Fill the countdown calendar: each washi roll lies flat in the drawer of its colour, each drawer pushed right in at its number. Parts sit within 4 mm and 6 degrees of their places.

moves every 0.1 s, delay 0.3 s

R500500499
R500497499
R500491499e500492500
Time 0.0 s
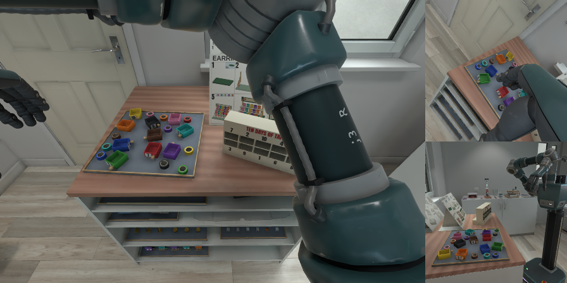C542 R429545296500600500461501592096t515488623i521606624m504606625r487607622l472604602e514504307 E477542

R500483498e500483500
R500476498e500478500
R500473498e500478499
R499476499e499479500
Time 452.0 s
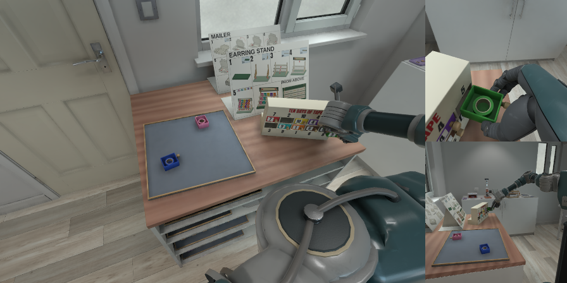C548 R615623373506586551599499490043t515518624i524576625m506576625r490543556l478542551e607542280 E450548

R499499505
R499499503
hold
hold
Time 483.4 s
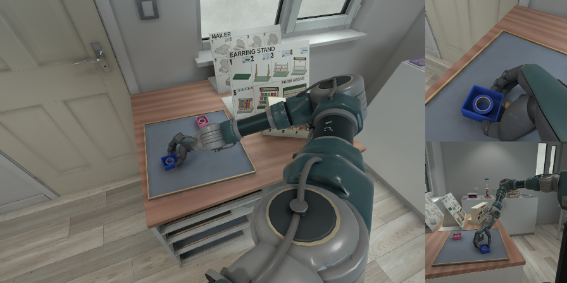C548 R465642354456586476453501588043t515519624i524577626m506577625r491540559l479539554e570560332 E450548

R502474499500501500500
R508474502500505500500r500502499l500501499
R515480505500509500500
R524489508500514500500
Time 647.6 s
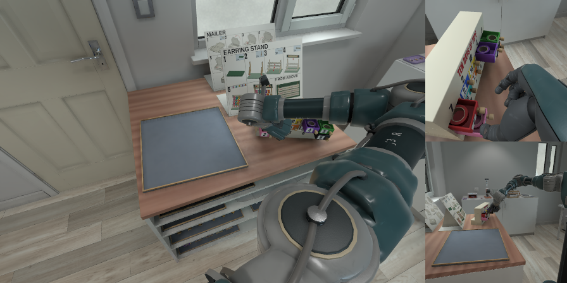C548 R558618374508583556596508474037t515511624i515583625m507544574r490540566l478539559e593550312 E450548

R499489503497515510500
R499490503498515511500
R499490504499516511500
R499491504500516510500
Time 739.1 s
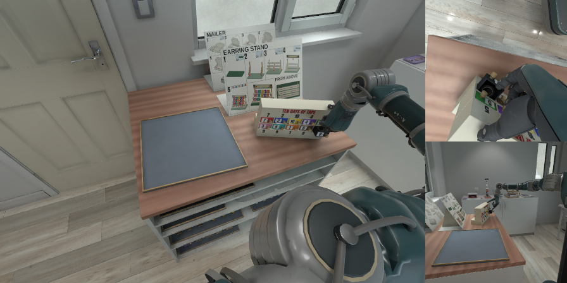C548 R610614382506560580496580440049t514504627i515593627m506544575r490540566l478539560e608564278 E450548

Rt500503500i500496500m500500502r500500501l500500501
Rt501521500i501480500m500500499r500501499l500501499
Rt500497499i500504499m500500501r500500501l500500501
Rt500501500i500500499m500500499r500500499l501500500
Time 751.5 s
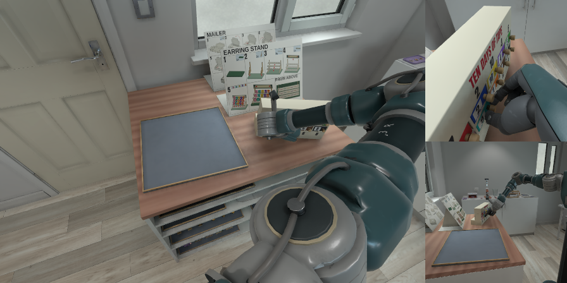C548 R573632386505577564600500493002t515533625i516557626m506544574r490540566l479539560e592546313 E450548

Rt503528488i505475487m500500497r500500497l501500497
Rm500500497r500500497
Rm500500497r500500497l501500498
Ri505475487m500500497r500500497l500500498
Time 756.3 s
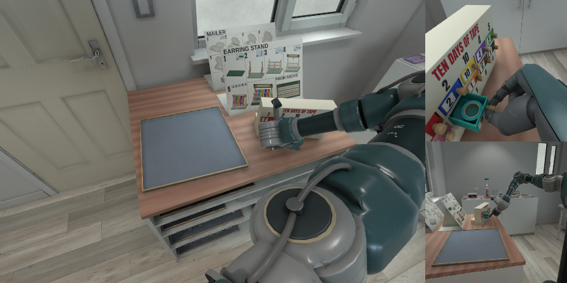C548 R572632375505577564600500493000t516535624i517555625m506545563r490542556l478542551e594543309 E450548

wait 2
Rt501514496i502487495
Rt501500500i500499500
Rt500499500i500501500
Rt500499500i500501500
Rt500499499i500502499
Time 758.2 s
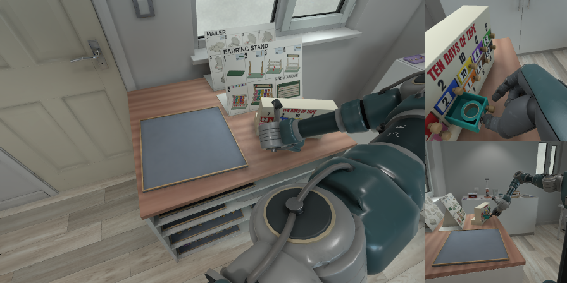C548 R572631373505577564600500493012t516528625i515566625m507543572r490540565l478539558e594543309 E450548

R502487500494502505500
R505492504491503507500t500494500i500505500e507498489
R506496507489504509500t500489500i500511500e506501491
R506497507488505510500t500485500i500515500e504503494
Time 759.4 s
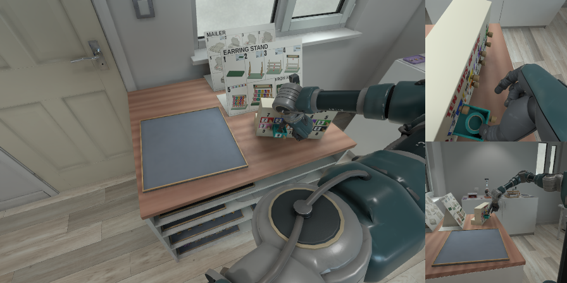C548 R575625376490591541596519481036t515512625i515582625m507543574r490540566l479539559e599541301 E450548

hold
R500505503
R500510507
R501512508
R502512505
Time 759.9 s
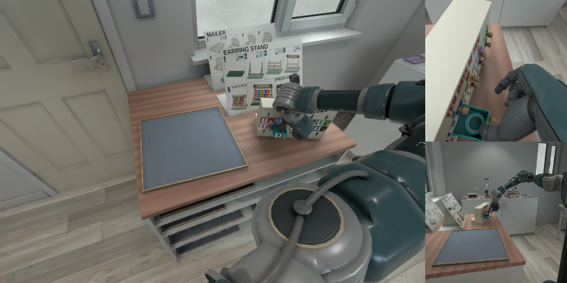C548 R576625376490591541596519481036t515512625i515582625m507543574r490540566l479539559e599541301 E450548

R503511503
R503510502
R503507503
R502504504
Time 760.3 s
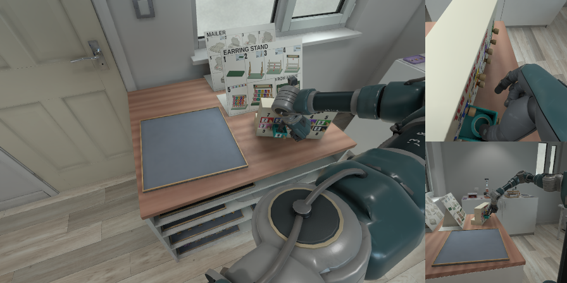C548 R576629379490591541596519481036t515512625i515582625m507543574r490540566l479539559e598542304 E450548

R501501505
R499500504
R499499504
R500499503
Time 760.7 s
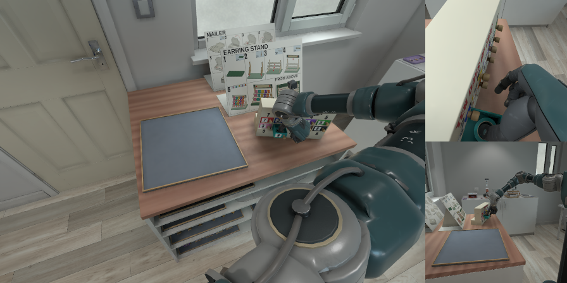C548 R578633381490591541596519481036t515512625i515582625m507543574r490540566l479539559e596543306 E450548

R500498501
R498496499
R496490495
R494484492500501500500
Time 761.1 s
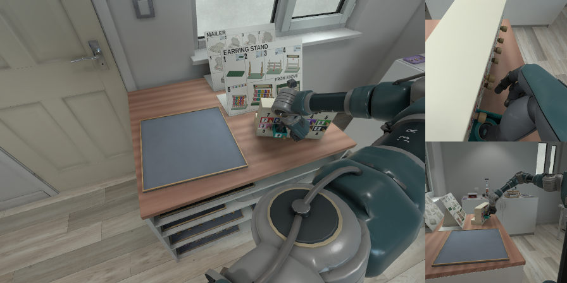C548 R578633383490591541596519481036t515512625i515582625m507543574r490540566l479539559e596543307 E450548

R493481491499504501500
R491481493499508502500e501503499
R491483494498512504500e501506500
R492485495498514504500
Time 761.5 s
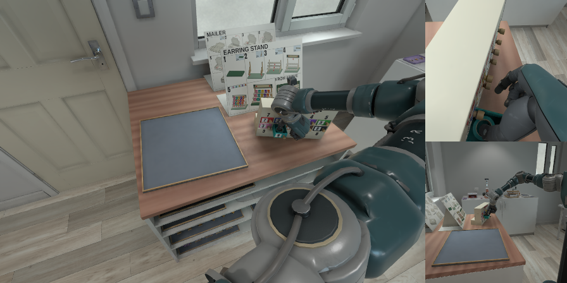C548 R577629381490591541596519480036t515512625i515582625m507543574r490540566l479539559e597542305 E450548

R494489496499511503500
R496492497499507502500
hold
hold
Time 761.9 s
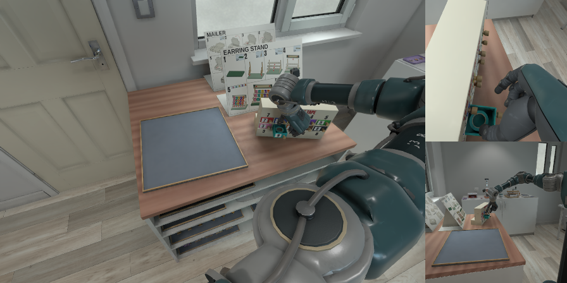C548 R574622379492591540591523465036t515512625i515582625m507543574r490540566l479539559e597544305 E450548

hold
hold
R505501499502498497500t500504500i500497500
R512504499503496495500t500510500i500492500
R520508499505493492500t500513500i500488500
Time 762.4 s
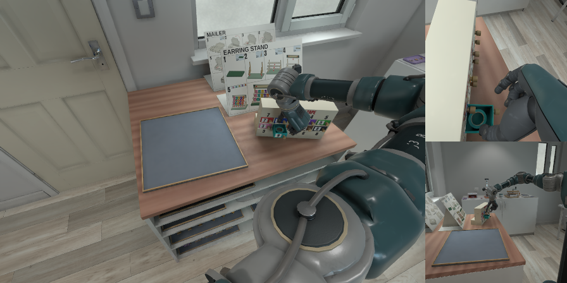C548 R573620378493592539588524460036t515512625i515582625m507543574r490540566l479539559e597544305 E450548

R526510499507490489500t500511500i500488500
R529511499509488488500t500504499i500495499
R531511499510489489500t501517495i502483495m500500498r500500498l500500498
R531512499511489489500t499502500i499498500m499500500r500499500l500499500e504496491
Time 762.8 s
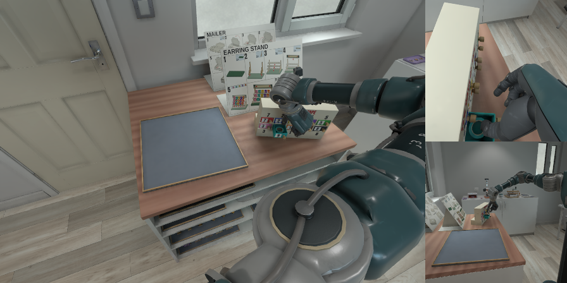C548 R578622379497590543592519466024t516520625i515574625m507543574r490540566l479539559e598542304 E450548

R531512499511490490500t500508498i501492498m500500499r500500499l500500499
R525510499509491492500t499494502i499506502m500500501r500500501l500500501
R519507499507494494500
R510503499504497497500
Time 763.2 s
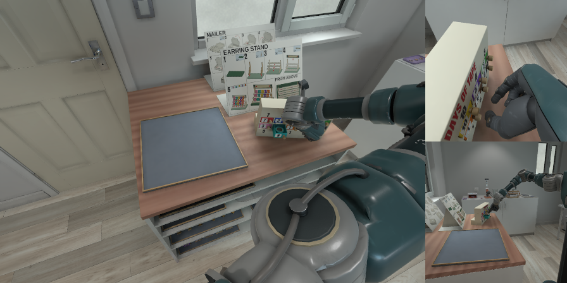C548 R591627379503583555598507483004t516533622i516560623m506543573r490540565l479539558e600539299 E450548

hold
hold
hold
hold
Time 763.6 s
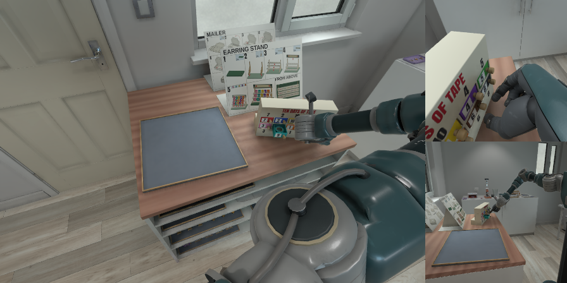C548 R599630380504577564600500493012t515528624i516566625m506543574r490540566l479539559e600538298 E450548

hold
R499500500
hold
R499500500
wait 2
R499500501
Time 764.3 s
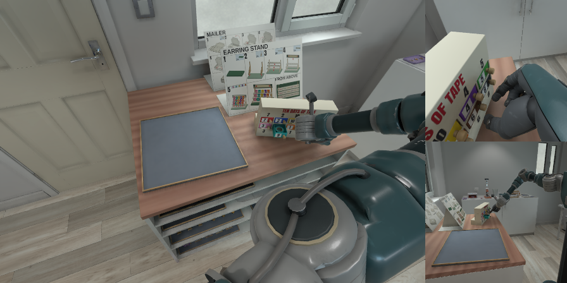C548 R600630380504577564600500493012t515527624i515566625m506543574r490540566l479539559e600538298 E450548

R499501504
R500502507
R500502509t500503500i499499500
R500502507t500505500i500497500
R499502505t500505500
Rt500505500i500496500
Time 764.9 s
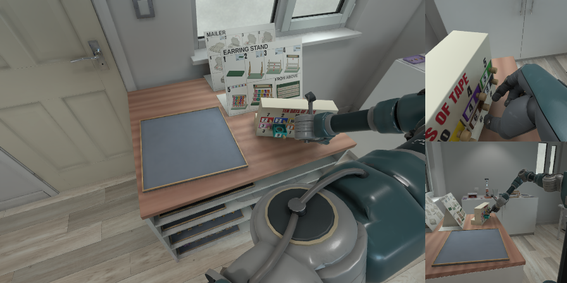C548 R600631382504577564600500493012t515527624i515566625m506543574r490540566l479539559e599539299 E450548

Rt500504500i500496500
Rt500504500i500496500
Rt500504500i500496500
Rt500499500i500496500
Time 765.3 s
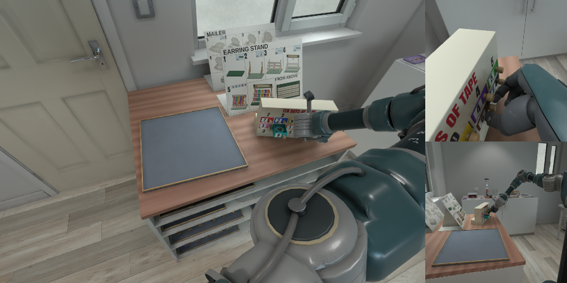C548 R600632384504577564600500493005t515533624i515563625m506543574r490540566l479539559e599540301 E450548

Rt500501499i500499500
Rt501512496i502491497m500500499r500500499l500500499
Rt502523492i503482492m500500497r500500497l500500497
Rt503529488i505475488l501500497
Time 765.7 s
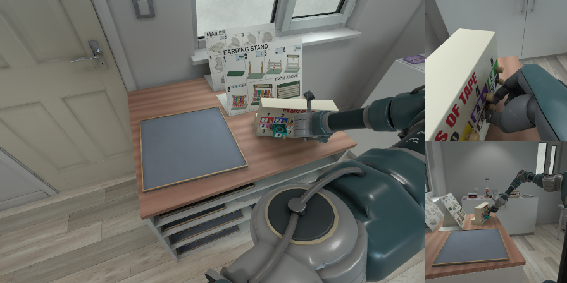C548 R600632384504577564600500493002t515534625i516559626m506543574r490540566l479539559e599540301 E450548

Rm500500497r500500497
Ri505475488m500500497r500500497l501501498
Rm500500497l501501498
Rm500500497r500500497l500500498
R500499499m500500497l500500498
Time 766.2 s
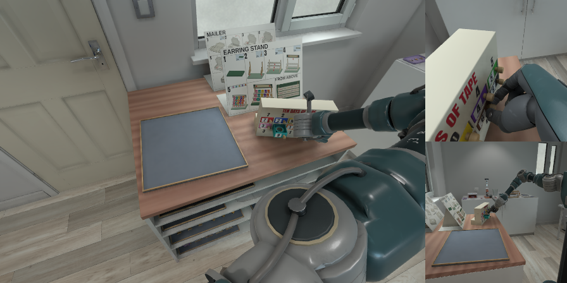C548 R600632384504577564600500493000t515537624i516557625m507544570r490540562l479539556e599540301 E450548

Rm500500497r500501497l500500498
hold
Rm500500497l500501498
Rm500501498r499501498
hold
R500500498
Rm500501499r500502499l500501500
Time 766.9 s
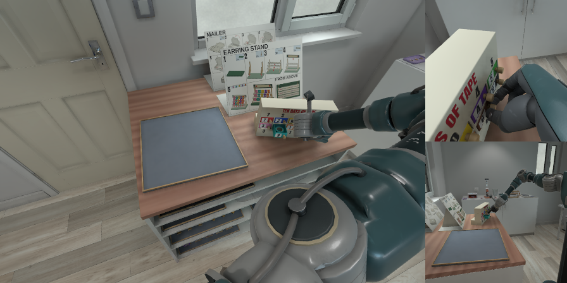C548 R600632384504577564600500493000t515537624i516557625m507544564r490541557l479541552e599540301 E450548

R499501497
R499501496
R499501495
R499500494
R499500493
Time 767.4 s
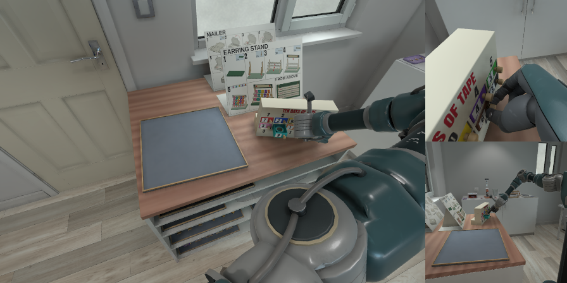C548 R600632384504577564600500493000t515537624i516557625m507546563r490543556l478542551e599540301 E450548

R499500493
R499500493
R499500493
R499500494
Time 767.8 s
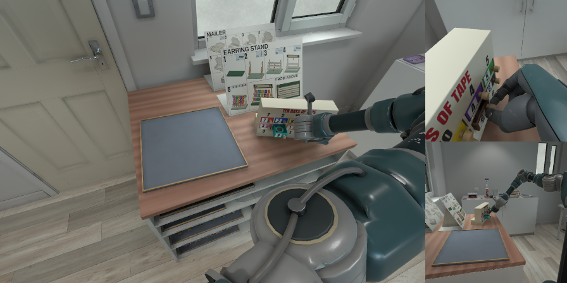C548 R600632382504577564600500493000t515537624i516557625m507546563r490543556l478542551e599539300 E450548

R499500494
R499500493
R499500493
R499500493
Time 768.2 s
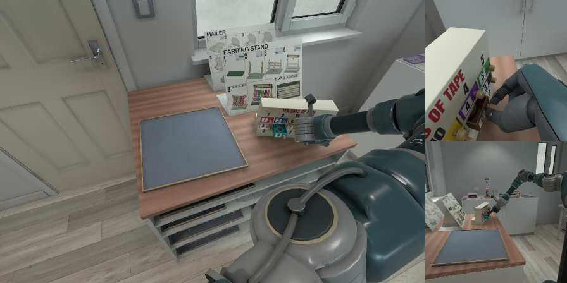C548 R600632380504577564600500493000t515537624i516557625m507546563r490543556l478542551e599539299 E450548

R499500494
R499499494
hold
hold
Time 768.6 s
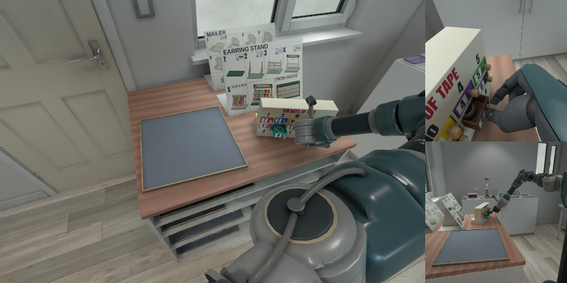C548 R600632378504577564600500493000t515537624i516557625m507546563r490543556l478542551e600538298 E450548

hold
R499500498
R499500497
R499500495
R499499494
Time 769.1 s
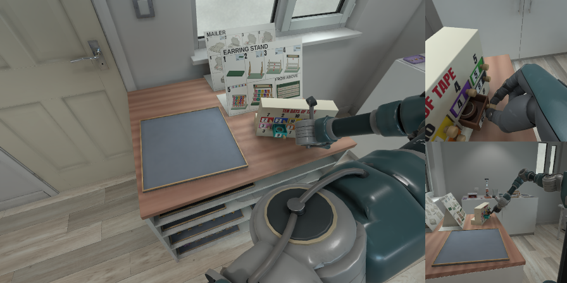C548 R600632377504577564600500493000t515537624i516557625m507546563r490543556l478542551e600538298 E450548

R499499494
R499499494
R499499494
R499499494
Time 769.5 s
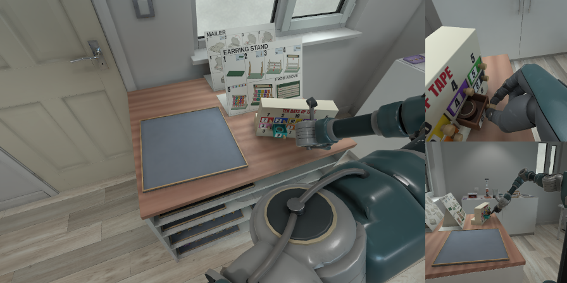C548 R599632376504577564600500493000t515537624i516557625m507546563r490543556l478542551e600537297 E450548

R499500494e501503499
R499500494e501503499
R499499494e502501497
R499499494
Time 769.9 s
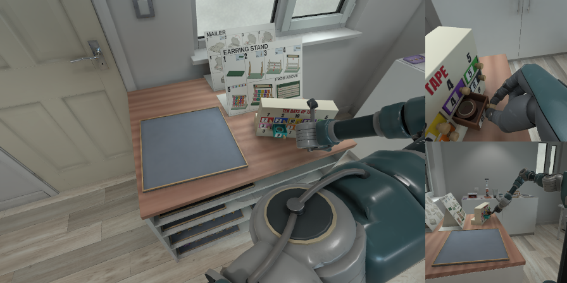C548 R599632374504577564600500493000t515537624i516557625m507546563r490543556l478542551e600537297 E450548

R499499495
R499499495
hold
hold
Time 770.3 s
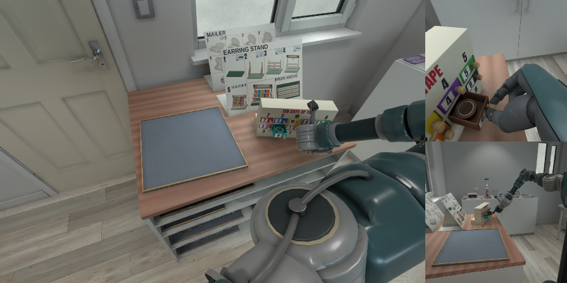C548 R599633372504577564600500493000t515537624i516557625m507546563r490543556l478542551e601537295 E450548

hold
Rt503521492i504481492
Rt501507498i501493498
Rt500499500i498500500
Rt498498500i496501499
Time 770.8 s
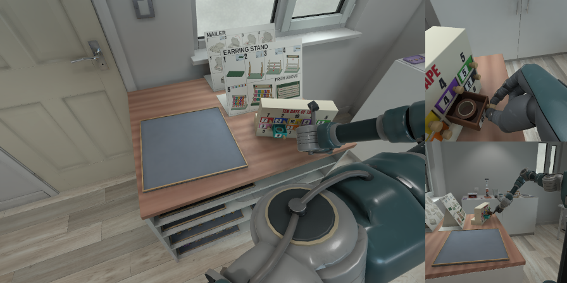C548 R599632372504577564600500493000t515537624i516557625m507546563r490543556l478542551e601537295 E450548

Rt499498499i499501499
Rt500498499i499502499
Rt500494500i499505500m500500502r500499501l500499501
Rt500493500i499507500m500497504r500499502l500500503
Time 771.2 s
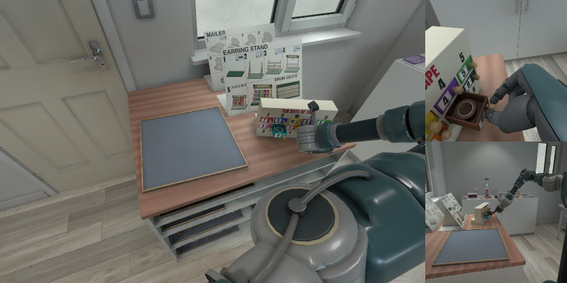C548 R599632372504577564600500493002t516535625i517559625m507546563r490543556l478542551e601537295 E450548

Ri499505501m500499504r500498506l500499504
R499500500t500497500m500499506r500499504l501497504
Rr500499506l501498505
Rr500499505
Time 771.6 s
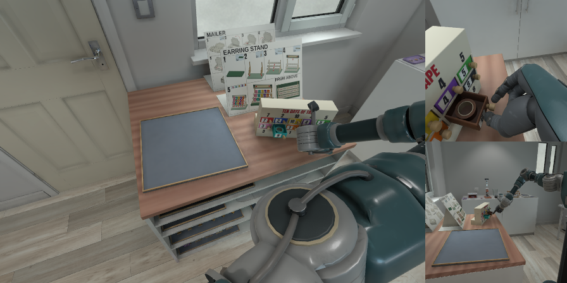C548 R599632372504577564600500493010t515530624i516564625m507545565r490542557l478541552e601537295 E450548

R499499499m499500502r500499503
R499496499m499500502r500500502l500500501
R499493498m500500502
R499488496m500500502
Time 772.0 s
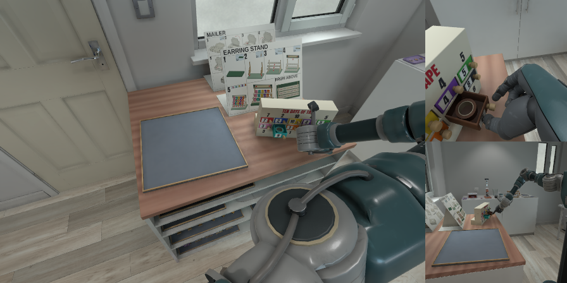C548 R599633372504577564600500493013t515527624i515567626m507543570r490540564l478539558e601537295 E450548

R499485495m500500502
R500485498498501501500
R502489502495502504500t500497501i500503500
R503493506492503506500t500491501i500508500
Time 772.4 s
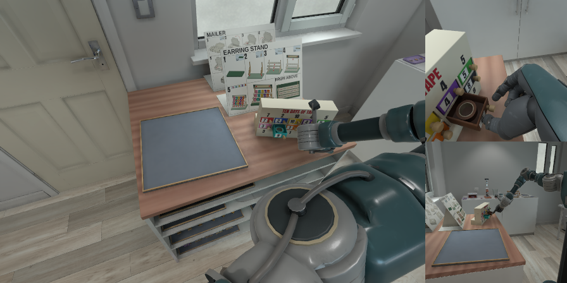C548 R599630371504577564600500493013t515527624i515567626m506543572r490540566l478539559e602536293 E450548

R504496509491503508500t500487500i500513500
R504498510490503508500t500488500i500511500
R504498509490503508500
R503497509491503508500
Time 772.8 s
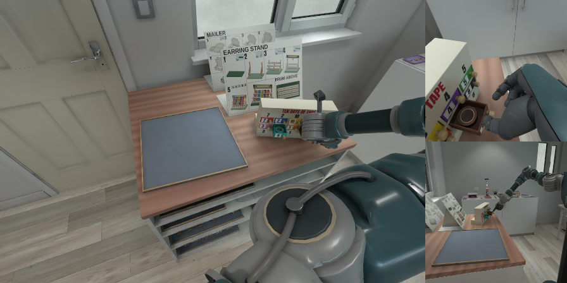C548 R600626371502581558599504490018t515524625i515570626m506543574r490540566l478539559e602532291 E450548

R503497508492503507500e499506506
R502498506494502506500i500501500
R501499503496502504500
hold
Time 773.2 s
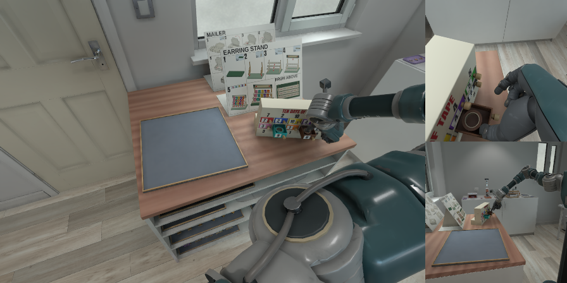C548 R602625375494588546598514484035t515512625i515581626m506543574r490540566l478539559e601531292 E450548

R499499500499500500500
hold
hold
R501505503
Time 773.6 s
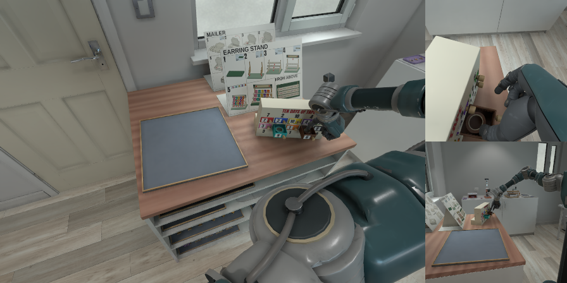C548 R602625377490591541596519480036t515511625i515582626m506543574r490540566l478539559e601533293 E450548

R502511506
R503513507
R503512505
R503511504
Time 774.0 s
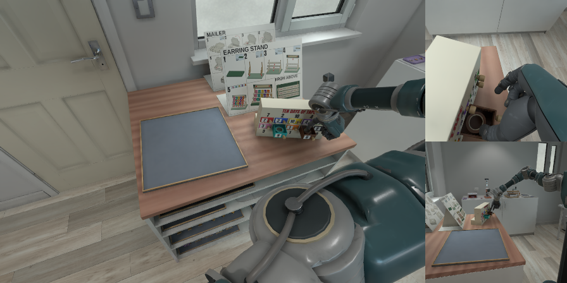C548 R603625377490591540596519481036t515511625i515582626m506543574r490540566l478539559e601533294 E450548

R503510502
R504506499
R503502497
hold
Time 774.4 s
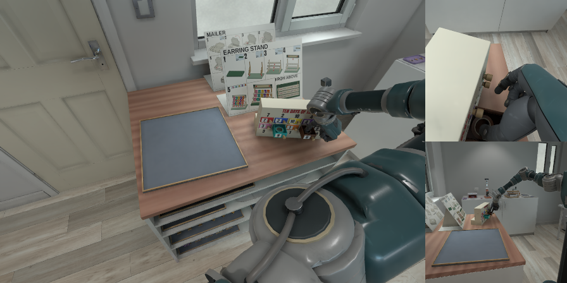C548 R604631380490591540596519481036t515511625i515582626m506543574r490540566l478539559e599535298 E450548

R499498497
R496493496
R494486495
R492482494500503501500
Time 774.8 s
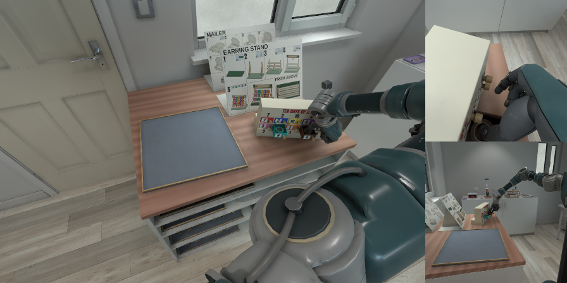C548 R606633380490591540596519481036t515511625i515582626m506543574r490540566l478539559e599536298 E450548

R491480494499507502500e502499495
R489481495498512503500e501502499
R490483496498514504500
R492488497499512504500
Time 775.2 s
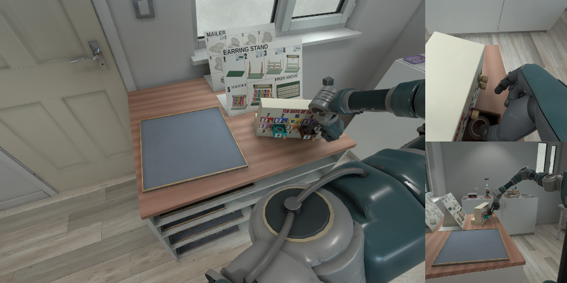C548 R604628378490591540596519479036t515511625i515582626m506543574r490540566l478539559e600533296 E450548

R495492498499508502500
R497496498499504501500
hold
hold
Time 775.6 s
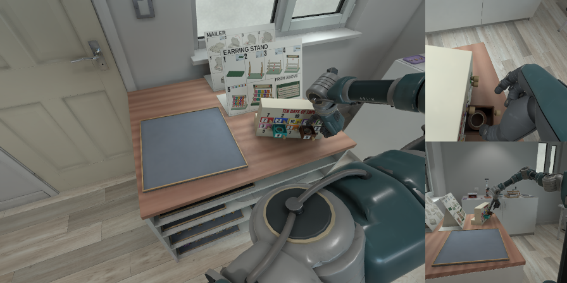C548 R601621376493591540590523463036t515511625i515582626m506543574r490540566l478539559e600533295 E450548

hold
R500497498501503502500t500494500i500506500
R500494496501506504500t500489500i500512500
R501491494501510506500t500484500i500516500
R502489492501513508500t500486499i500513499
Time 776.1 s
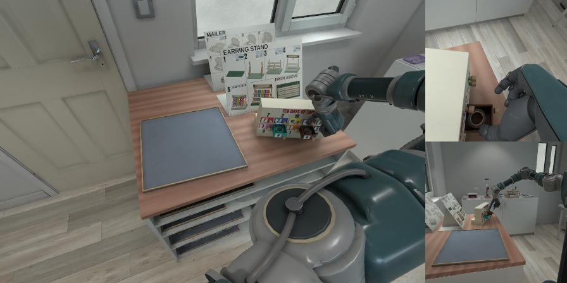C548 R600620376493592539588524459036t515511625i515582626m506543574r490540566l478539559e600534295 E450548

R502487491501515510500
R501487491502516510500
R500487492502516509500e505505490
R500488492503516509500
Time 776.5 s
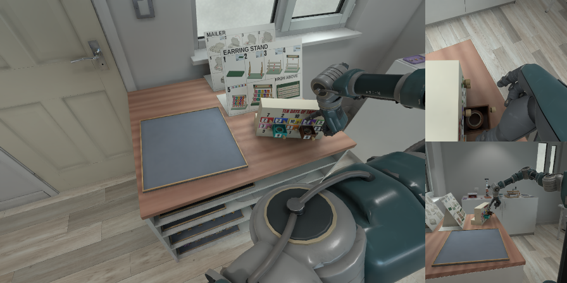C548 R601617374491590542580532448061t515495625i515600626m506543574r490540566l478539559e601533292 E450548

R499489496504515509500
R497491499505515509500
R495494503505516508500
R494499506505516508500
